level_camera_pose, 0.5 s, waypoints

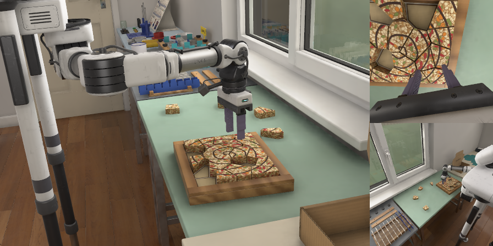R 109 467 1103, 0 100 0, -40 0 91, 52. Base. Camera 542, -3 37 93, 100 7 0
R527617526500600500460500591052 B500500500

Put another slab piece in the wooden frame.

R545615568500600499462500593072
